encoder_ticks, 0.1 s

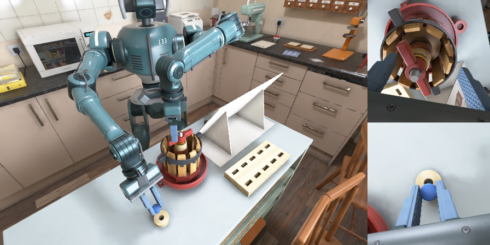R joints 88 7 -108 41 -77 46 -2, 701 -41 65, 41 29 -87, 57 -82 0, 22. L joints 117 13 -116 76 -60 79 -43, 515 49 207, 0 0 -100, -99 13 0, 89. Torso joints 457. Base. Camera 996 4 617, -77 13 -63, 18 98 -2
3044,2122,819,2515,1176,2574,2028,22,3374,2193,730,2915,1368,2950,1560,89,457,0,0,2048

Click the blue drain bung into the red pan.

3117,2221,761,2728,1136,2544,2163,0,3389,2203,745,2912,1378,2971,1538,55,457,0,0,2048
